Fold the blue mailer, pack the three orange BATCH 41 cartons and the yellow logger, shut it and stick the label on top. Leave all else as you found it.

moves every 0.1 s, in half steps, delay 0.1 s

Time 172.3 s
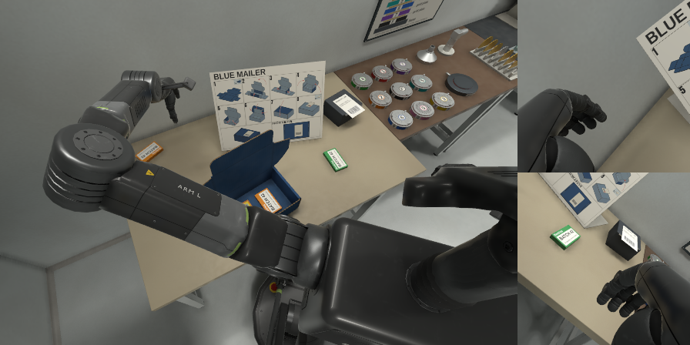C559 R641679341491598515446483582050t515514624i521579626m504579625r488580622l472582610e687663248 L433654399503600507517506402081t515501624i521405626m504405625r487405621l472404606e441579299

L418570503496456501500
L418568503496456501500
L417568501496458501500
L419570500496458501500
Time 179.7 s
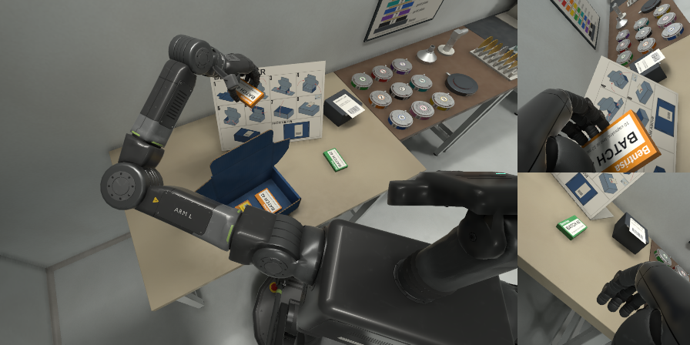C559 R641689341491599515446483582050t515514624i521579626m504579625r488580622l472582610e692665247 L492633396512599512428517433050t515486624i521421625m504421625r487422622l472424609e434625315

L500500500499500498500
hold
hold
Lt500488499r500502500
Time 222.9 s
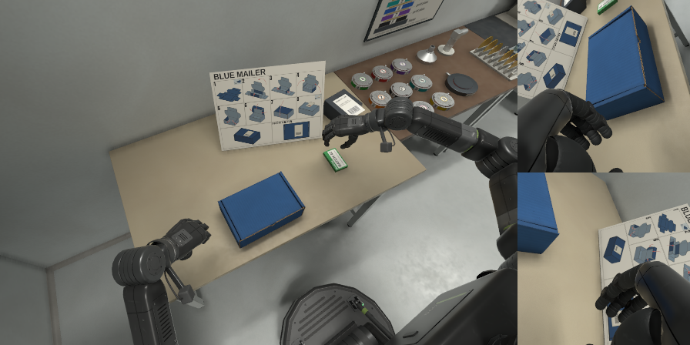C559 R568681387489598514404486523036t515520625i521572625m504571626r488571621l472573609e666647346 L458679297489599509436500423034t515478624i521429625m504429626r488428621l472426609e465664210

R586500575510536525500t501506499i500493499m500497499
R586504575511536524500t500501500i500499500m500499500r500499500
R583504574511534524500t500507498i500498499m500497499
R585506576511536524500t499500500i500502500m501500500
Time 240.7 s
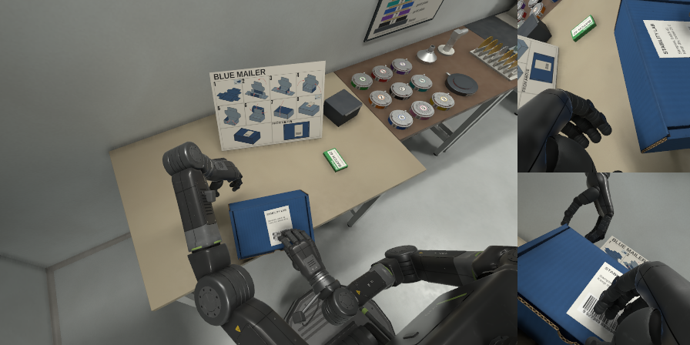C559 R520699304463570561466429561026t515526624i521566626m504569626r487567622l473569609e614711292 L474680339488599494414487451040t515480625i521426625m504426626r488425622l472424609e482649264

R500504510490500497500t498496501 L436486454498494501500
R500502513488500497500m500498500e494494512 L444488460
R499502516485500497500m500497500e490490520 L455490469500498500500
R499502518484500495500t498497500m500497499e489488521 L476494483500498500500
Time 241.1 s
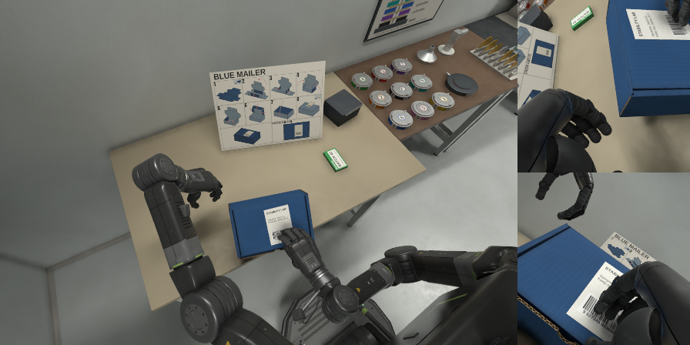C559 R520699305464573558465432564026t515526625i521566626m504568626r488567621l473569609e613710293 L461678330488599493416486448040t515480625i521426625m504426626r488425622l472424609e477647258

R499502518481500495500m500497499e489488521
R499502521481500495500t499497500e487484528
R498500524478500494500t499497500m500498500e484482535
R498502524477500493500e484480535 L503498500
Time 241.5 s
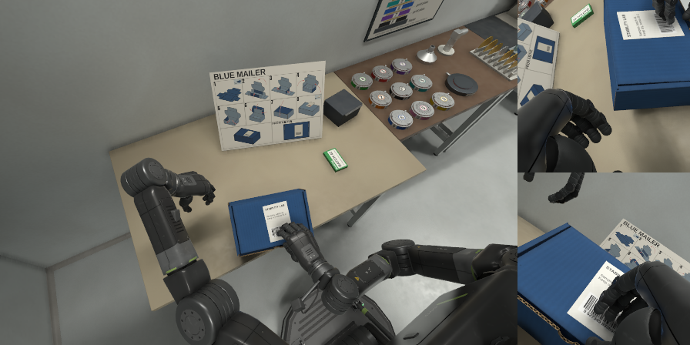C559 R519698308466581547463442573025t514527624i521566626m504566625r488567621l473569609e611708297 L457677327489599493416487447040t515480625i521426625m504426626r488425622l472424609e476646257

R497502522477500493500e488484527
R497504522477500493500t499497501e490484523
R497504522475500494500e490486520
R497506522476500496500e491484525
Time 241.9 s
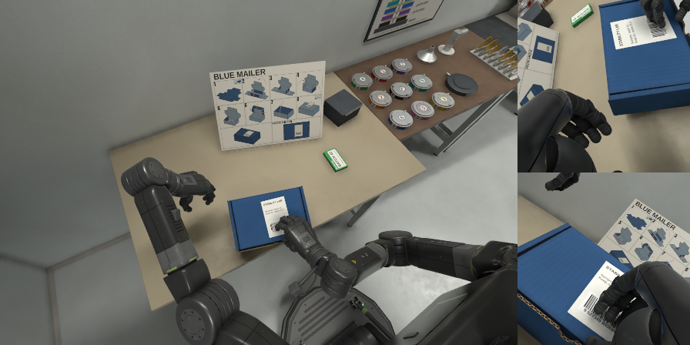C559 R519698312469589533461456581023t515528624i521566626m504565625r488567621l473569609e607704303 L457677327489599493416487447040t515480625i521426625m504426626r488425622l472424609e476646257

R497506522478500494500e494482528
R497508522478500494500m500500501e493486521
R499510521478500494500t500496501e495492509
R498510520479502493500e496492511
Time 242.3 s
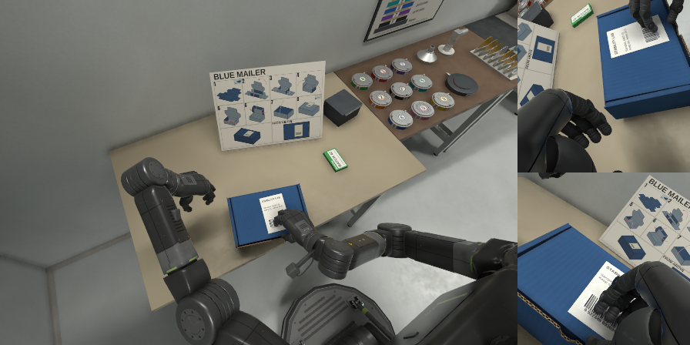C559 R518697316472594518459471587022t514528624i521566626m504565625r488567621l473569609e605700308 L457677327489599493416487447040t515480625i521426625m504426626r488425622l472424609e476646257

R498510517481500495500e497488515
R498512514484500495500e501490517
R500512513485500497500t500494501e501492514
R500512510488500497500m500500499e502496509
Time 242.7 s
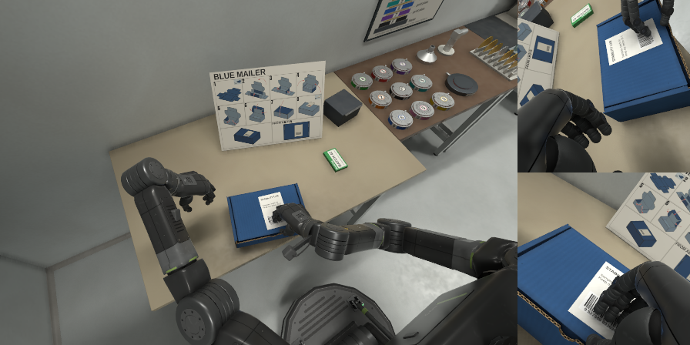C559 R517698319475597505459485590022t515529624i521566626m504566626r488567621l473569609e604698311 L457677327489599493416487447040t515480625i521426625m504426626r488425622l472424609e476646257

R501512507490500497500
Rm499502501
Rt500496500m499503501r499501501
R504510502t500497500
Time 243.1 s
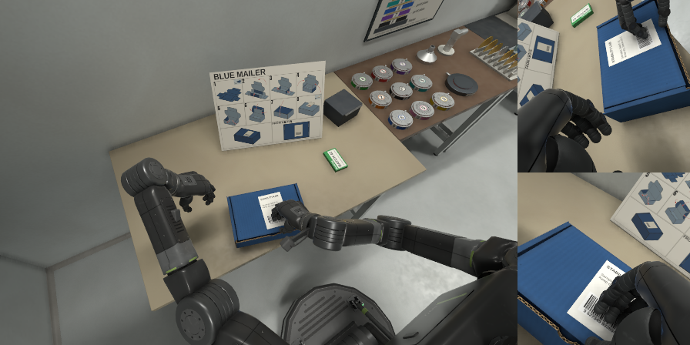C559 R517698320477597499459491591024t515527625i521566626m504564624r488566621l473569609e603697312 L457677327489599493416487447040t515480625i521426625m504426626r488425622l472424609e476646257

Rm500504502
Ri500499500r499502502
R503506500t501501500m500503502r499496501l500494500
R501500502t501506499i500497499m500501501r500495501
R501492502498500501500t501511498i500495499m500499500
R501482502t501509498r500499500l500501500
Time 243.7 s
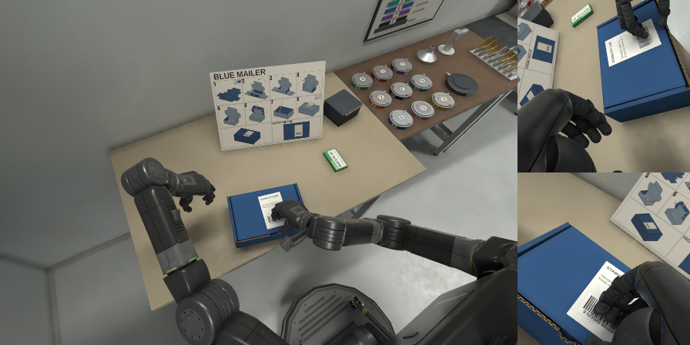C559 R517698320477597500458491590023t515527624i521565625m504565625r487563622l473564609e603697312 L457677327489599493416487447040t515480625i521426625m504426626r488425622l472424609e476646257

R503468500t500507498i500496499m500498499e489482516
R503458500500500500500t500505498i500497499m500497499r500502500e485468529
R503456500t499495502i500502501m500499501e485466529
R503458500t500496502i500502501m500501501e484468525
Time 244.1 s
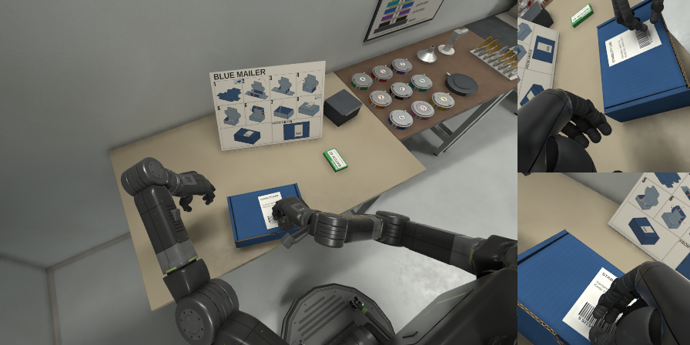C559 R517692321477597499458491590008t516538622i521559624m504563624r487562622l473565609e601693315 L457677327489599493416487447040t515480625i521426625m504426626r488425622l472424609e476646257

R502468499t500502500i500498500m500499500e489476519
Rt500497501i500501500m500499500e494486512
hold
Rm500501501
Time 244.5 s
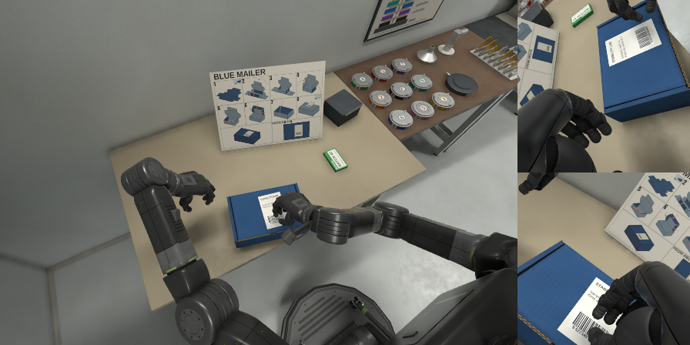C559 R516686321477597499458491590010t516536623i521560625m504562625r488563622l473565609e599688319 L457677327489599493416487447040t515480625i521426625m504426626r488425622l472424609e476646257

R503498500m500501500
R505498496503502500500
R511498479514504502500
R518498458527506502500
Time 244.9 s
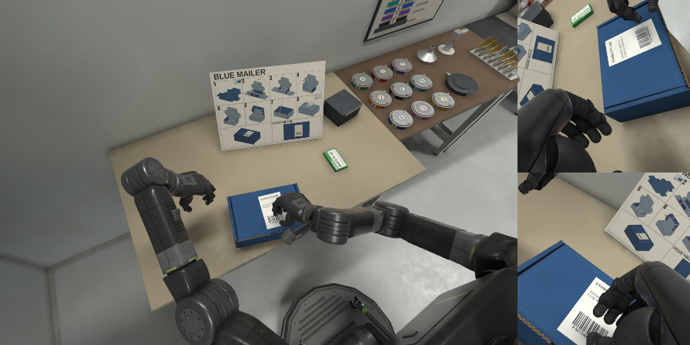C559 R517686321477597500459490591016t515531624i521562625m504563625r488563622l473565609e599688320 L457677327489599493416487447040t515480625i521426625m504426626r488425622l472424609e476646257

R519500450531508504500
R519500452530508502500e489542437
R519504452531510501500e492560412
R523516449537512502500e503554419
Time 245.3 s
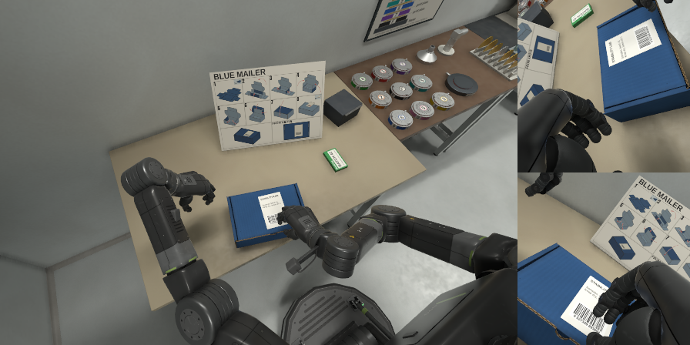C559 R520686313475595520464471589016t515531624i521562625m504563625r488563622l473565609e597692314 L457677327489599493416487447040t515480625i521426625m504426626r488425622l472424609e476646257

R522530450541512504500e514542443
R517554464538512503500
R510570477532510503500
R507576487530508502500
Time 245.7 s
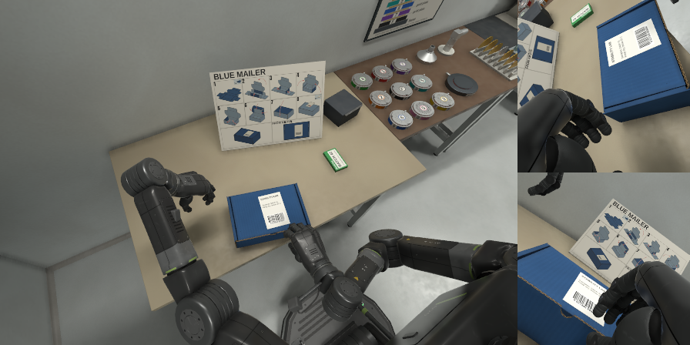C559 R524693304476585547472448581016t515531624i521562625m504563625r488563622l473565609e600701301 L457677327489599493416487447040t515480625i521426625m504426626r488425622l472424609e476646257

R504572495527508502500
R498558507518506501500
R492538519511502501500e504498505
R488520527
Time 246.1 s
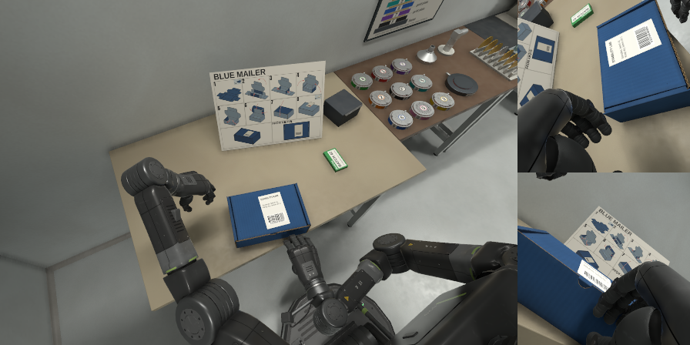C559 R524707304479575563477433571016t515531624i521562625m504563625r488563622l473565609e604705299 L457677327489599493416487447040t515480625i521426625m504426626r488425622l472424609e476646257

R487508533
R487500533500496500500
R487498533500494500500
R487498533500492500500
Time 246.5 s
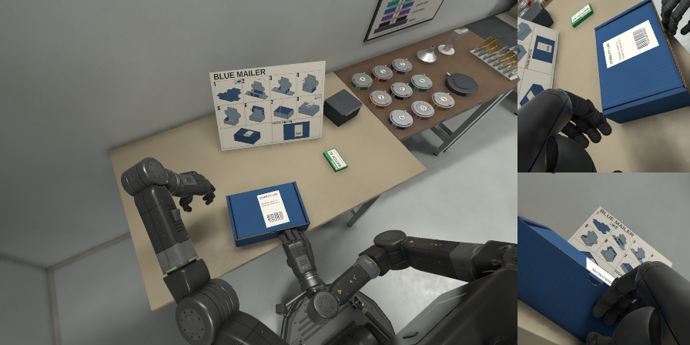C559 R521710310478573565476432569016t515531624i521562625m504562625r488563622l473565609e605704302 L457677327489599493416487447040t515480625i521426625m504426626r488425622l472424609e476646257

R489498534500492500500
R489496534500492500500
R487496533500494500500e505488526
R489498531500494500500m500501501e504488525
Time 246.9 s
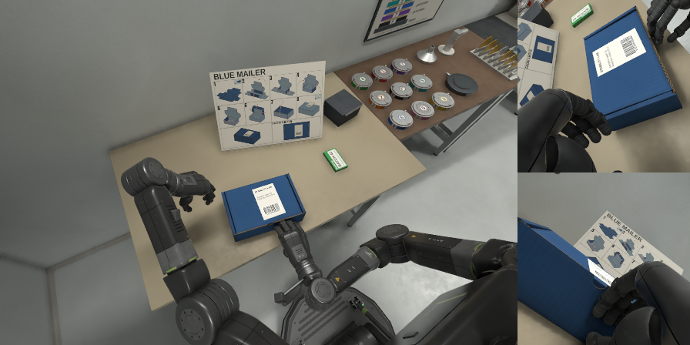C559 R518710317475573563472432568016t515531624i521562625m504562625r488563622l473565609e607702306 L457677327489599493416487447040t515480625i521426625m504426626r488425622l472424609e476646257

R491498527500494500500e505490519
R497498515e503496510
hold
hold
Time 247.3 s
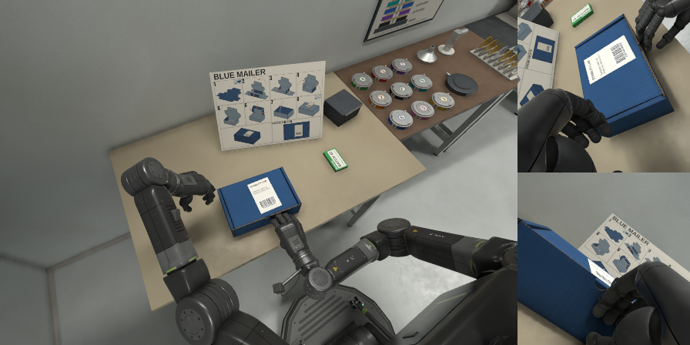C559 R515710322473573562470432567016t515531624i521562625m504562625r488563622l473565609e608700310 L457677327489599493416487447040t515480625i521426625m504426626r488425622l472424609e476646257

hold
L525504516500506500500
L548512536500512500500
L572520553498518501500
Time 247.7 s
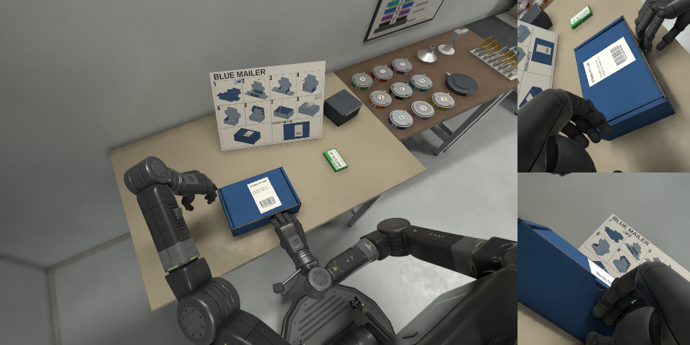C559 R515710322473573562470432567016t515531624i521562625m504563626r488563622l473565609e608700310 L460678329489599493415487449040t515480625i521426625m504426626r488425622l472424609e476646258

L581522561500518503500
Rm500500499 L589524562501518502500
L590524557500516500500
L594526549500510500500e541508536
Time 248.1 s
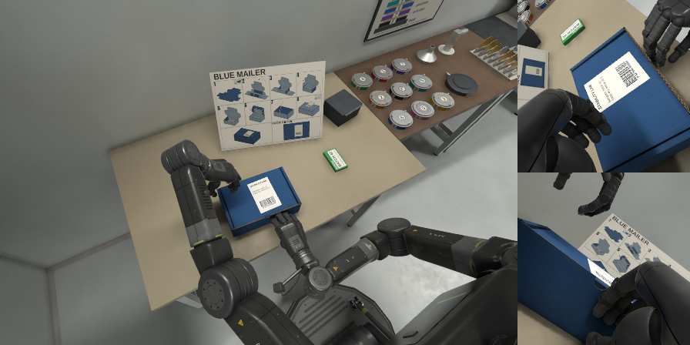C559 R515710322472573562470432567016t515531624i521562625m504563625r488563622l473565609e608701310 L474682340487599494410486459040t515480625i521426625m504426626r488425622l472424609e485647268

L594526543
L584534533502502499500
L568538526
L538540513
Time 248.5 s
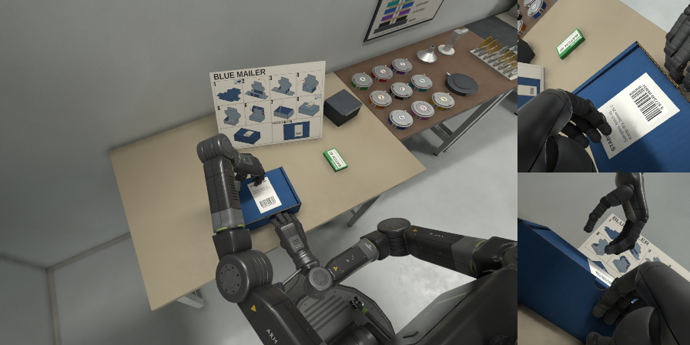C559 R515710322472573562470432567016t515531624i521562625m504563625r488563622l473565609e608700310 L494690351487599495408486464040t515480625i521426625m504426626r488425622l472424609e493650274

L515534503
L503528498
L500520497
L500512497
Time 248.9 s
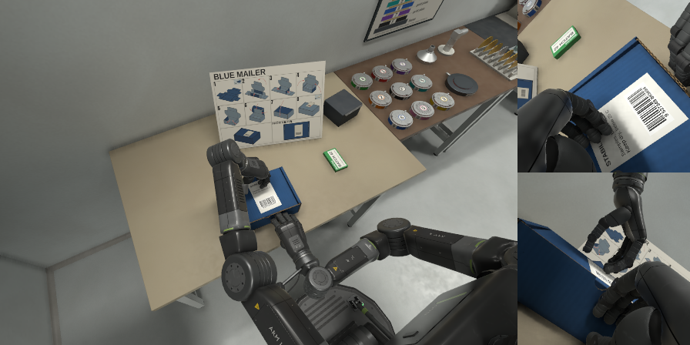C559 R515710322472573562470432567016t515531624i521562625m504563625r488563622l473565609e608700310 L497697352488599495408487464039t515480625i521426625m504426625r488425622l472424609e495654275

L499512496
L503512485i499499500
L508512471m500498501
L512512460i500497501m500497501
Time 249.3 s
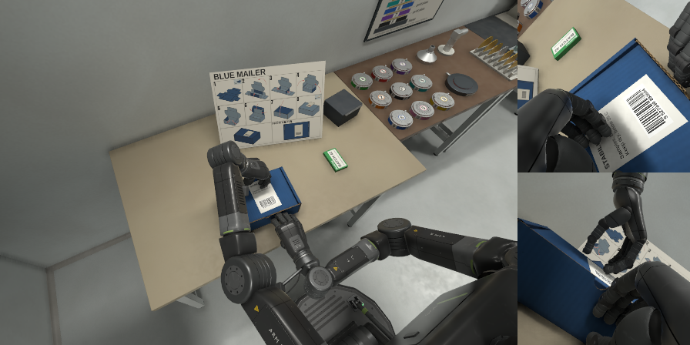C559 R516710322472573562470432567016t515531624i521562625m504563625r488563622l473565609e608700310 L498697351488599496408487464038t515480625i521428625m504428625r488425622l472424609e495656274

Rm500500501 L514510456497500502500
L514510456m500496501
L515510458i501496501
L514510459i502495501m500497501e479524466
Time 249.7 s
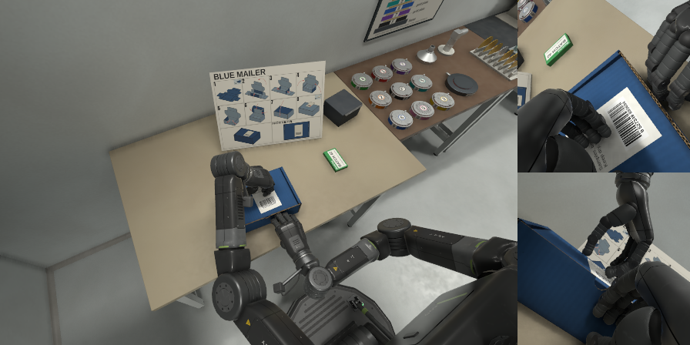C559 R515710322472573562470432567016t515531624i521562625m504563625r488563622l473565609e608700310 L500697344488599496408487463038t515480625i520428625m504426625r488425622l472424609e490663267

L514510459m500497501
L513510462
L513510465i501496501
L509510475
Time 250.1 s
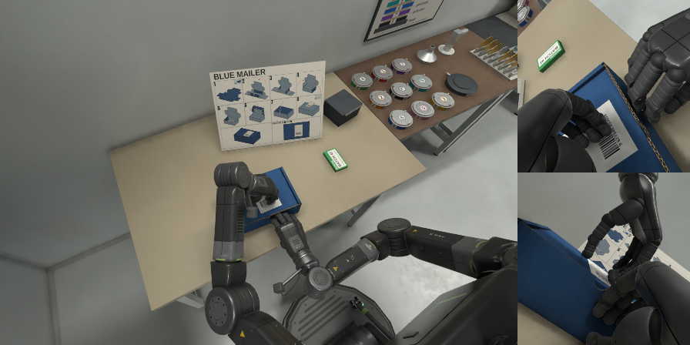C559 R515710322472573562470432567016t515531624i521562625m504562626r488563622l473565609e608701310 L503697336488599496408487463040t515480625i521426625m504425625r488425622l472424609e486667260

L505508486i501496501m500498501
L502494493
R503496498 L501478494
R514480479501500502500 L500452497m500500501
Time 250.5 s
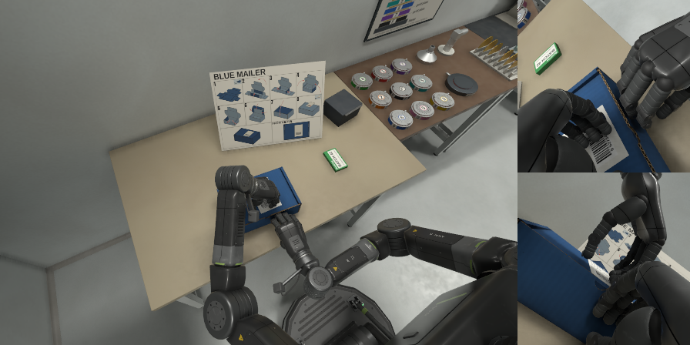C559 R515710322472573562470432567016t515531624i521562625m504562626r488563622l473565609e608701310 L504697334488599495408487463042t515480625i522423626m504424626r488425622l472424609e485669258

R527460463505500504500 L495434496i499502500m500502500
R545438480512502506500 L471434485502494499500i499503499m500502499
R558424513520504510500e535502516 L439446474504488495500
R565418531523504510500e551508513 L415462465502486493500
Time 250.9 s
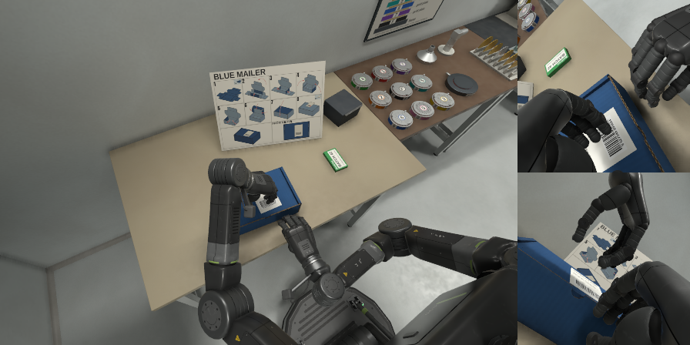C559 R522700319471568567472427563016t515531624i521562625m504562626r488563622l473565609e609701310 L499685332488599496409487461040t515480625i521425626m504425626r488425622l472423609e483664259

R567418537523504510500e555508515 L406476461504484492500
R571420546518500506500 L401482458504484492500
R570428554507492502500 L404484458504484492500
R573434565496486498500e586464565 L404482458504484495500
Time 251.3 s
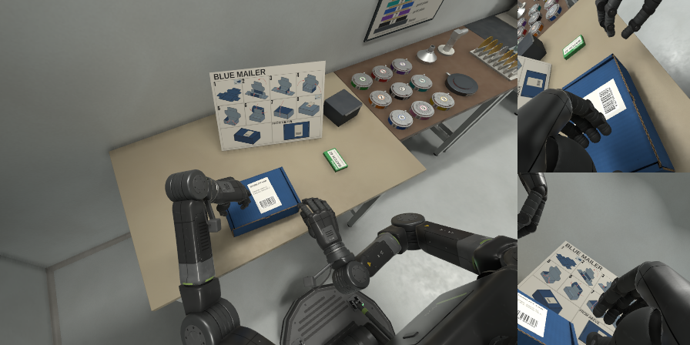C559 R535683327468557575477418553016t515531624i521562625m504562626r488563622l473565609e620702315 L480680324495600497413494451040t515480625i521425625m504425625r488425622l472423609e475661250

R573440567491482495500e594454566 L409484462504484495500
R565448558489482496500e589452555 L420486466504486495500
R550462545492486496500e572460540 L439490474502490496500
R528478523495492496500 L468492485502494499500
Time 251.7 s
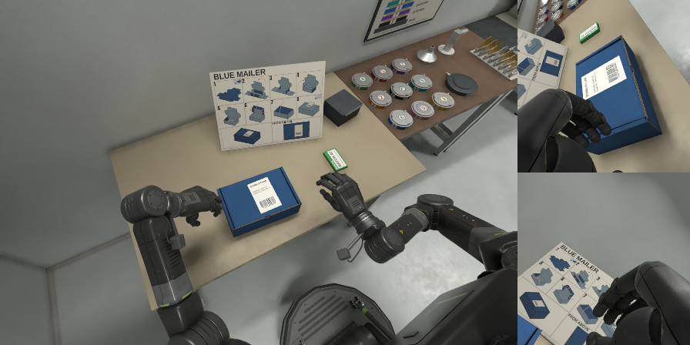C559 R549672340460563567468422554016t515531624i521562625m504562626r488563622l473565609e639693328 L462678317499600500419499442040t515480625i521425625m504425625r488425622l472423609e470658242

hold
L502498499500500500500
L502498499
hold
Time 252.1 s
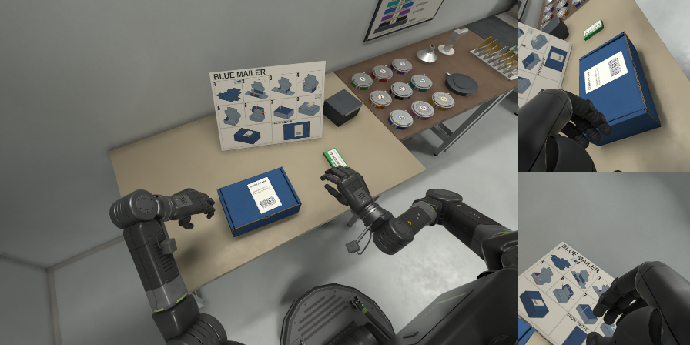C559 R551671342460565565466424555016t515531624i521562625m504562626r488563622l473565609e644690330 L459677315500600500420500440040t515480625i521425625m504425625r488425622l472423609e469657241

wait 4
L503498498
hold
hold
L503496500
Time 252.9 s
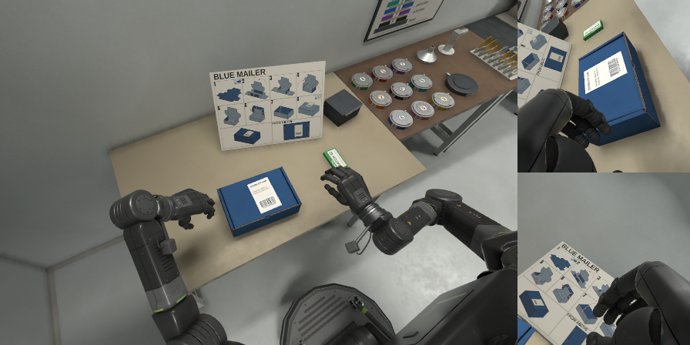C559 R551671342460565565466424555016t515531624i521562625m504562626r488563622l473565609e644690330 L459677315500600500420500440040t515480625i521425625m504425625r488425622l472423609e469657241

hold
R503498500
hold
hold
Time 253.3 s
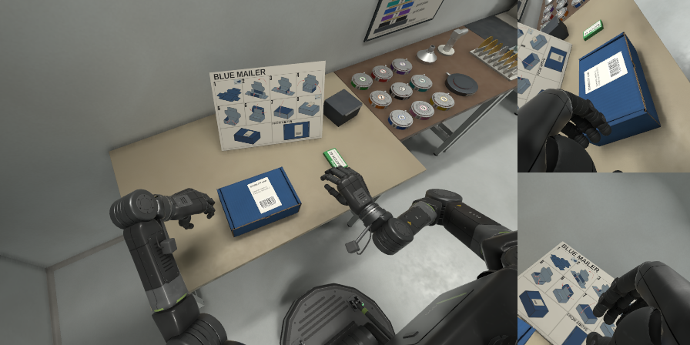C559 R551671342460565565466424555016t515531624i521562625m504562626r488563622l473565609e644690330 L459677315500600500420500440040t515480625i521425625m504425625r488425622l472423609e470657241

hold
hold
